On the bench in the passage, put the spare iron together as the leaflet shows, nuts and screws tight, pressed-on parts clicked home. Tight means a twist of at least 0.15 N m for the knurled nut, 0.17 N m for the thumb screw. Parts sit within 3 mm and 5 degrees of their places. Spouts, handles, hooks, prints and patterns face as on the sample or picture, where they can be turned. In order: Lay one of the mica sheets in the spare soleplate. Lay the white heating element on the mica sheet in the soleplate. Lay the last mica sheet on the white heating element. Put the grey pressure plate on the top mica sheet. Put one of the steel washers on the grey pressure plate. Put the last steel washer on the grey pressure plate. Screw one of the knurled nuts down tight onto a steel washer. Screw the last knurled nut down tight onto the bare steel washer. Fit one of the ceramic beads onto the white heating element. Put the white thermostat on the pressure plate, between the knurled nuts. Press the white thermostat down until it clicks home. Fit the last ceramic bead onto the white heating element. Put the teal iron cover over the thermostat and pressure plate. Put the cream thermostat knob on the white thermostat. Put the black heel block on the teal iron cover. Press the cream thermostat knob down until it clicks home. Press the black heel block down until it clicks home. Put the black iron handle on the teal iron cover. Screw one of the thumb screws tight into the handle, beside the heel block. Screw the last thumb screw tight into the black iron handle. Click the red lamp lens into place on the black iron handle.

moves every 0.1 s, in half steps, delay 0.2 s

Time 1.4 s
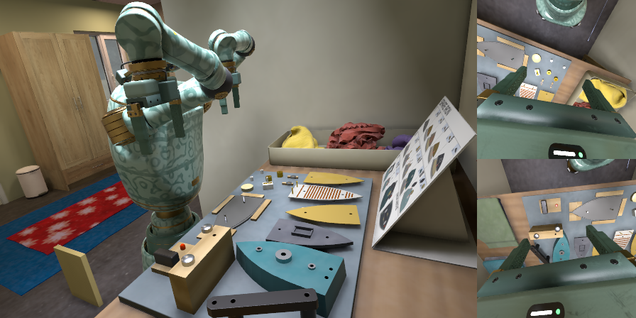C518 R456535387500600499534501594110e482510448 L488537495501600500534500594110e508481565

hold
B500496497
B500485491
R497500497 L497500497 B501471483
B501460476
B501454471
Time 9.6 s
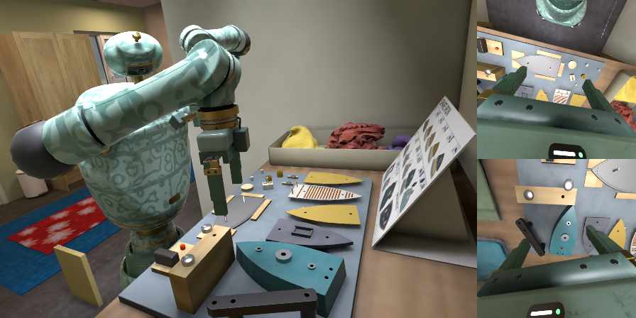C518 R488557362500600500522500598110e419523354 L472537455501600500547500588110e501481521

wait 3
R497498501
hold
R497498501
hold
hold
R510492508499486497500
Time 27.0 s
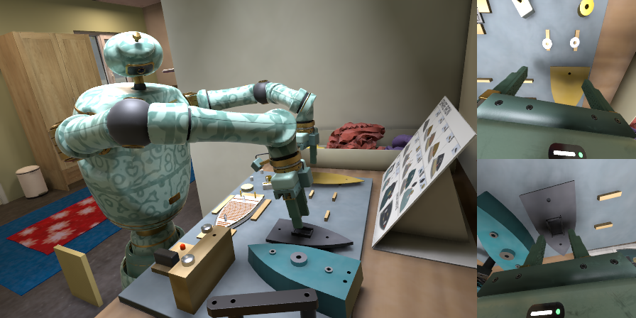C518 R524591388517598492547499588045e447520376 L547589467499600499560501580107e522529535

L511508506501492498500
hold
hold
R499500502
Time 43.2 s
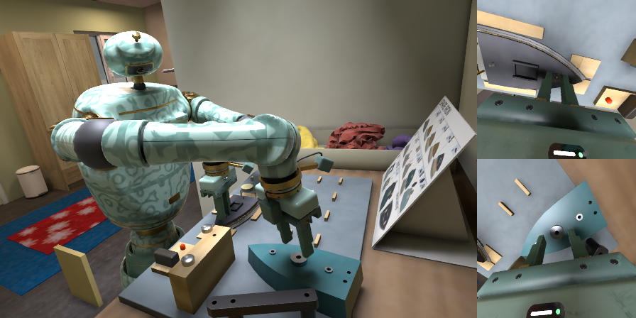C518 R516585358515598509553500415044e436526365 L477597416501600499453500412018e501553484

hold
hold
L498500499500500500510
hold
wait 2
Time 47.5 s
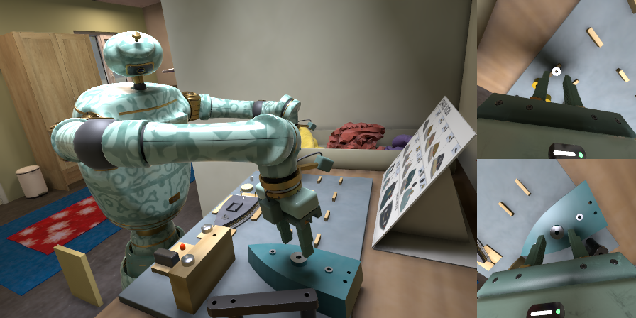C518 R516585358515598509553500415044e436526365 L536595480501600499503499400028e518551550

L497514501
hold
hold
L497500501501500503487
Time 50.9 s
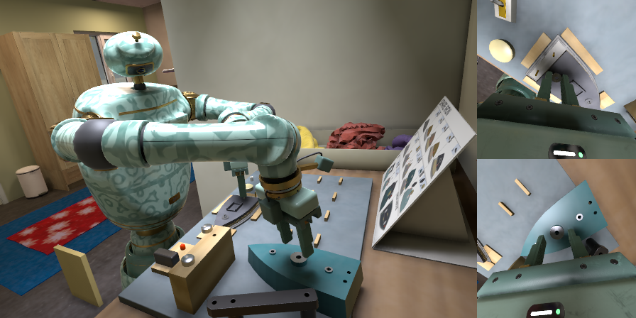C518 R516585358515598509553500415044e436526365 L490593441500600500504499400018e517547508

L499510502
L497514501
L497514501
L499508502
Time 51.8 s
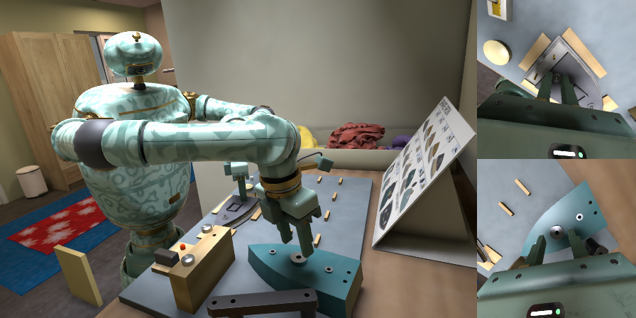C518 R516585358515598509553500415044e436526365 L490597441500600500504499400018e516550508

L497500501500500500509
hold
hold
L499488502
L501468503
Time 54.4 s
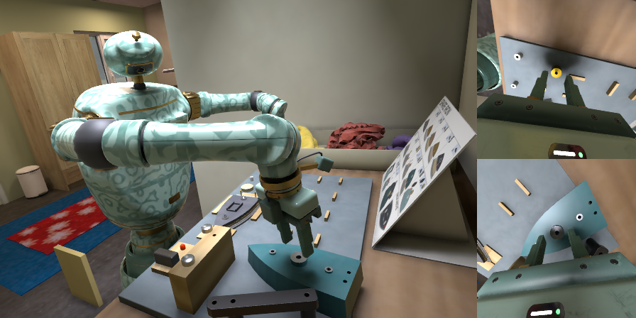C518 R516585358515598509553500415044e436526365 L525594489500600499588500453033e516540561

L497534501
L499536502
L500526500
L498514499
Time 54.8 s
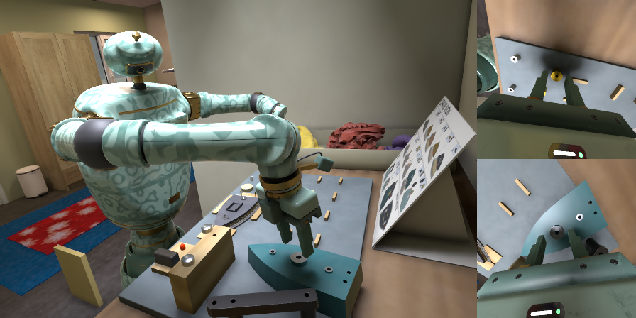C518 R516585358515598509553500415044e436526365 L525599489500600499588500453033e516542561

L498504499500500500485
hold
L499498502
hold
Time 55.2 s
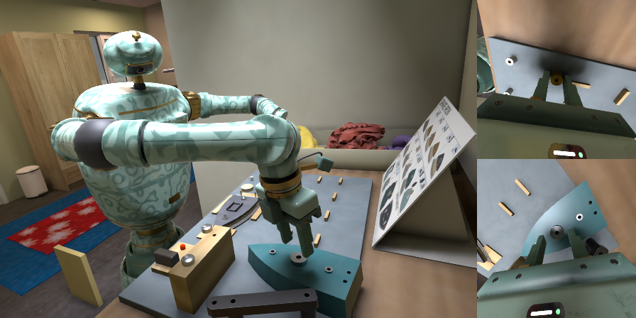C518 R516585358515598509553500415044e436526365 L525602489500600500588500453022e515545561

L498494499
L497476497501498498495
L493456491501492498500
L477442468500474500500
L459440443500456500500
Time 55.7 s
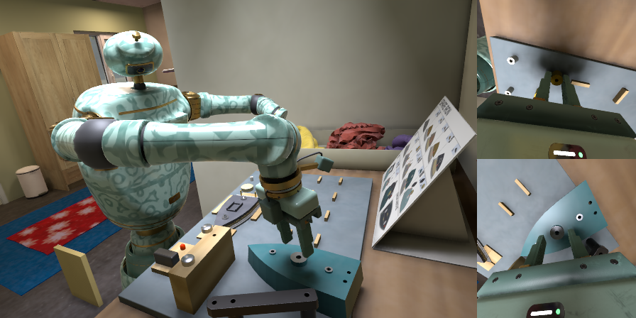C518 R516585358515598509553500415044e436526365 L525599488500600500588499453022e516543561

L444454425500442500500
L437468416497434501500
L434480411497430501500
L435490409500428500500
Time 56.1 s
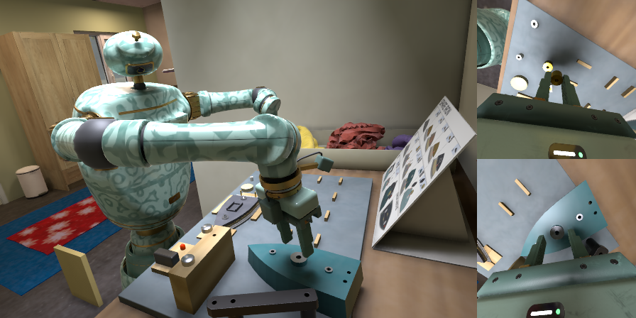C518 R516585358515598509553500415044e436526365 L519589480501600500597499475022e520535550

L433498408500428500500
L434502411497430501500
L439510416497434501500e486488408
L446518425498440499500
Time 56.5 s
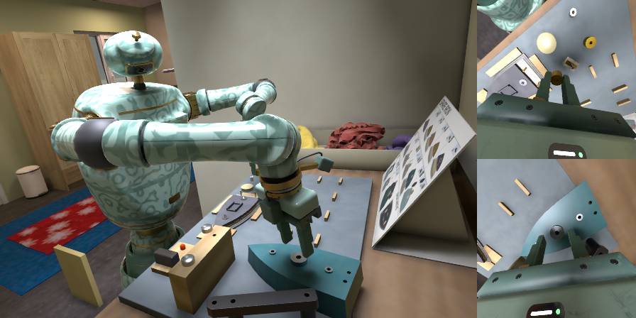C518 R516585358515599509553500415044e436526365 L503586458501600500594499534022e521526527

L461526448498458499500
L479526471497478501500
L491516490497492501500
hold
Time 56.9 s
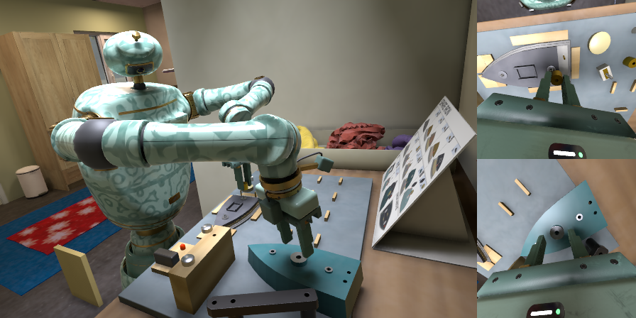C518 R516585357515598509553500415044e436526365 L492589442501600500571499570022e518524509

hold
hold
hold
hold
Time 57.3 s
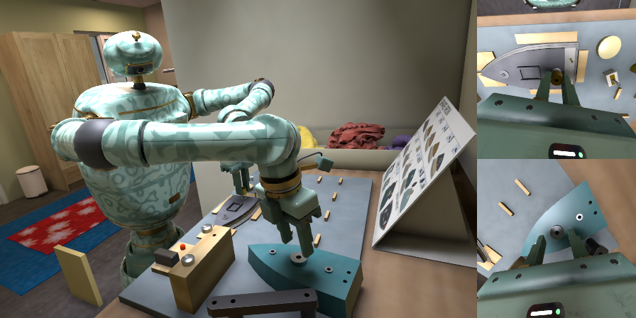C518 R516585358515598509553500415044e436526365 L491592441500600499569500572022e517526507

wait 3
L500502500
L500506500
L499508502
L497510501
L497512501
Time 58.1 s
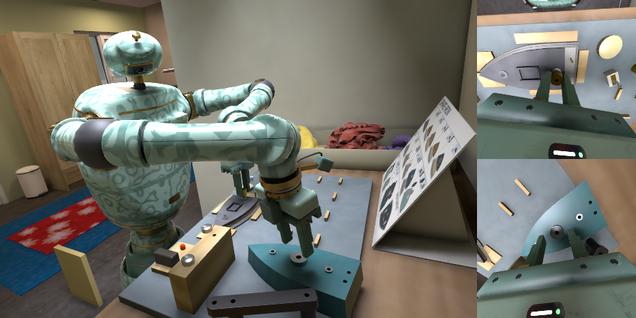C518 R516585358515598509553500415044e436526365 L491593441500600499569500572022e517526507

L500510500
L500506500
hold
hold
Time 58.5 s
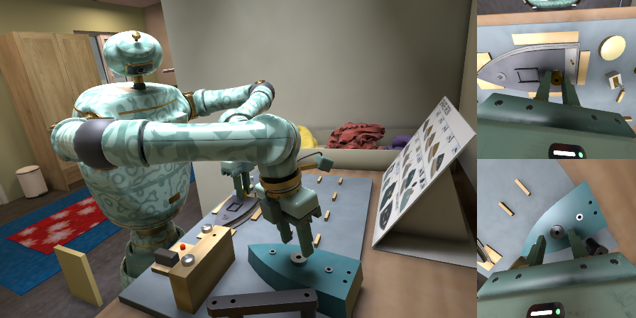C518 R516585358515598509553500415044e436526365 L491594441500600499569501572022e518528507

hold
hold
L498504499500546500500
L498502499500596500500
L497502501500614500500
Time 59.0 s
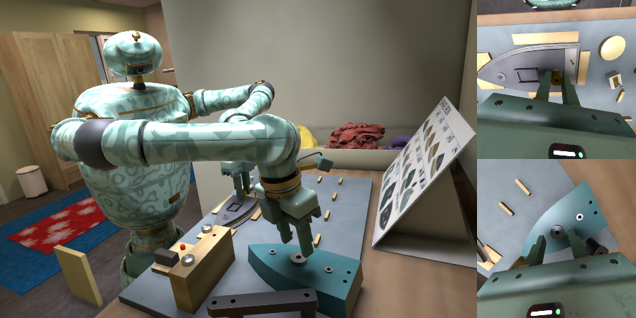C518 R516585358515598509553500415044e436526365 L491594441500600499572500569022e517528507

L497502501500614500500e501546503
L497502501500616500500
L497502501500616500500
L497502501502616501500
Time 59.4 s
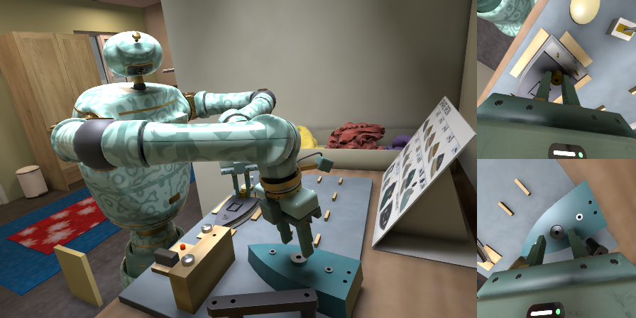C518 R516585357515598509553500415044e436526365 L490594441500600499600500503022e518535508

L497502501502616501500e494542500
L499502502500616500500
L499502502500616500500
L499502502500616500500
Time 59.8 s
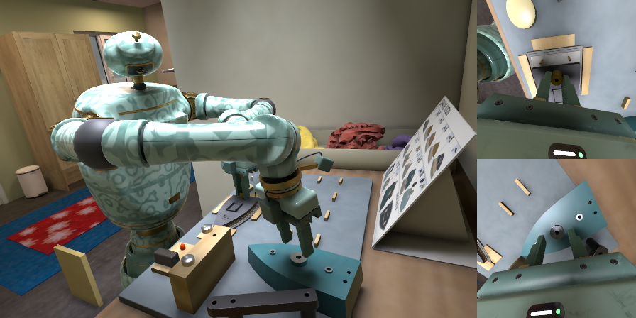C518 R516585358515598509553500415044e436526365 L490594441500600499558499419022e517543508

L499502502500616500500e490542498
L499502502500616500500
L499502502500614500500e486542497
L500502500500614500500
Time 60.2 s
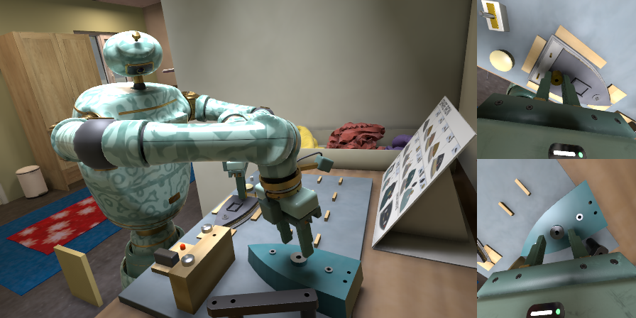C518 R516585358515598509553500415044e436526365 L490594441500600499476500403022e516551508

L500502500500616500500e483542494
L500502500500616500500e489530496
L500502500500616500500e494514498
L501502498500616500500e494510498
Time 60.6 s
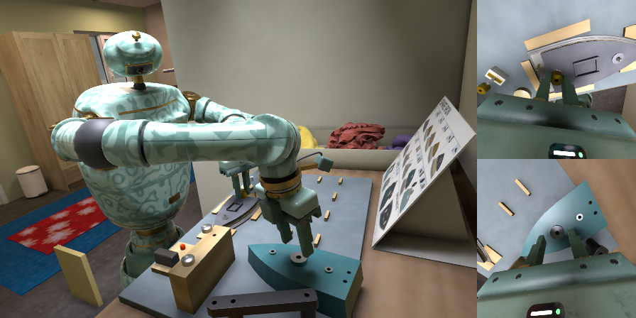C518 R516585358515598509553500415044e436526365 L490595441501600499410500455022e513559508

L501502498500616500500e496508499
L499502497500616500500e498506499
L499502497500608500500
L499502497500566500500
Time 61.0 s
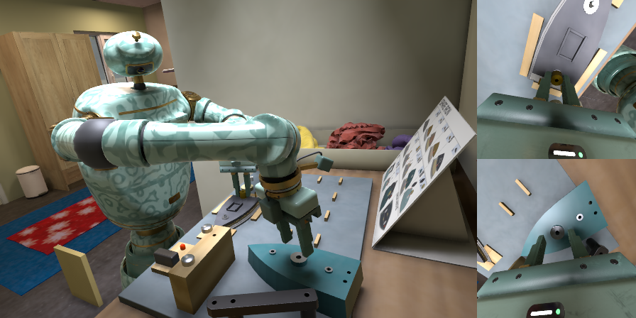C518 R516585358515598509553500415044e436526365 L491595441501600499408501540022e512562507

L498502499500524500500
hold
L498502499500502500500
hold
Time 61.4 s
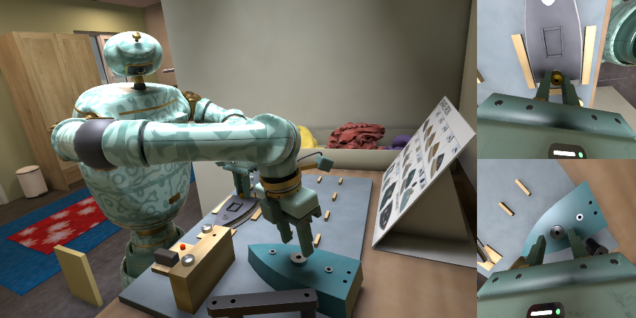C518 R516585358515598509553500415044e436526365 L491595441501600499431501573022e511563507

hold
L498502499500544500490
L499502497500582500500
L497502497500560500500
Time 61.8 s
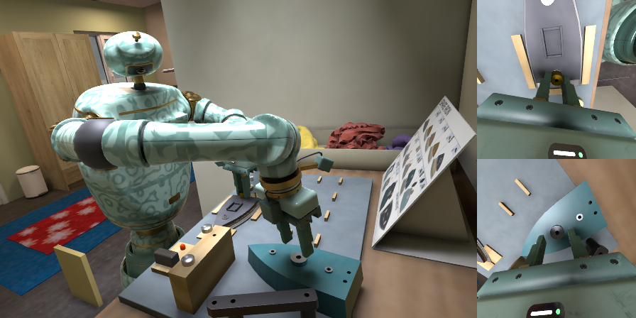C518 R516585358515598509553500415044e436526365 L491595441501600499432501573022e511564507

L496502499500522500515
hold
hold
hold
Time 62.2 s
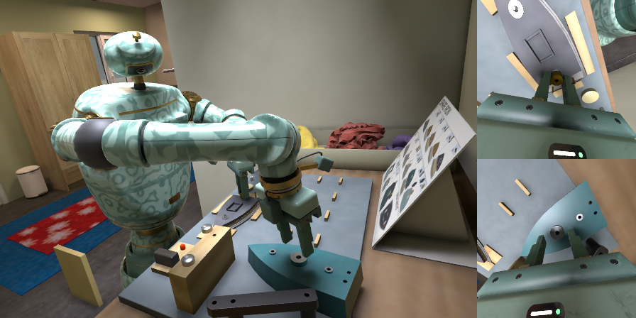C518 R516585358515598509553500415044e436526365 L491595441500600499466501594036e509566506

L500498500500492500500
L500496500500452500500
L499494502500410500500e515470505
L499494502498392499500
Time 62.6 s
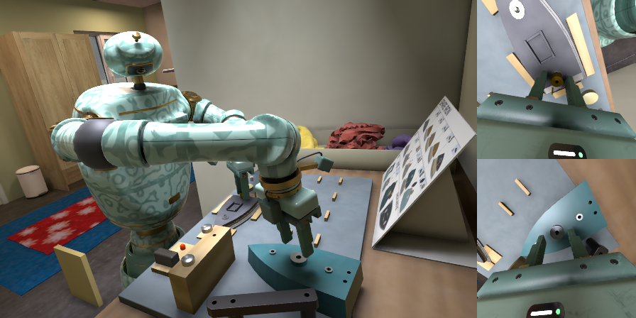C518 R516585358515598509553500415044e436526365 L491595441500600499459501591036e509567506

L499496502500388500500
L499498502500390500500e516464504
L499500502500390500500
L497500501500388500500
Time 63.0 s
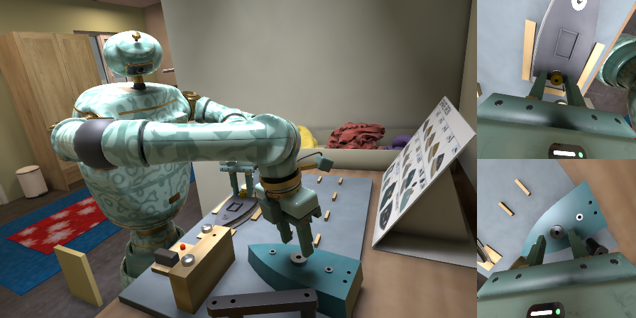C518 R516585358515598509553500415044e436526365 L491594441501600499406501533036e513559508

L500498500500388500500
L500498500500390500500e508468501
L498498499500388500500
L497498501500388500500
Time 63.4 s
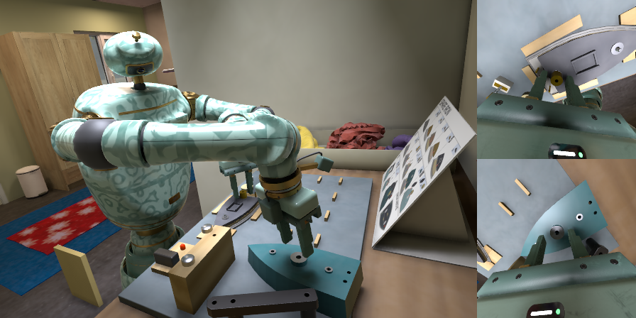C518 R516585358515598509553500415044e436526365 L491594441501600500413500451036e516550508

L499498502498388499500
L500498500500390500500
L500498500500390500500e501468496
L498498499500390500500
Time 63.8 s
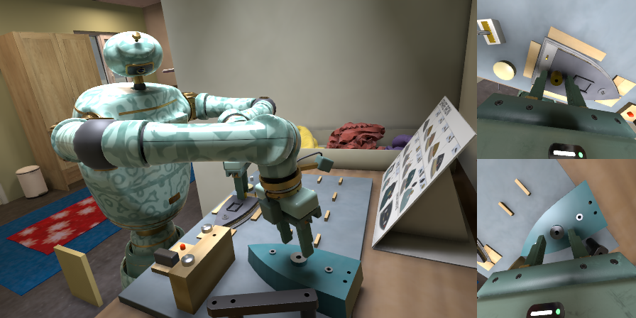C518 R516585358515598509553500415044e436526365 L490594441501600499479499402036e518542508

L498498499500388500500
L500498500500388500500
L500498500500388500500
L499500502500390500500
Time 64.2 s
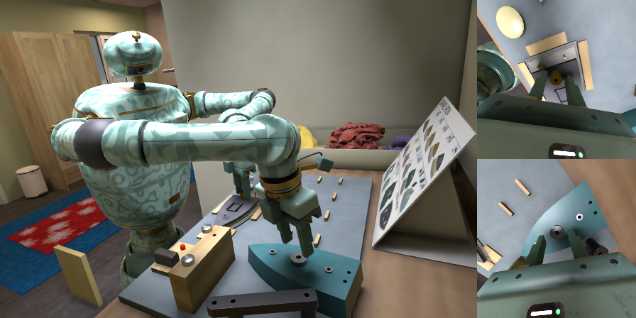C518 R516585358515598509553500415044e436526365 L490594441500600500559499419036e518534508

L499500502500388500500
L500498500500388500500e497470497
L500498500498390499500
L500498500498390499500
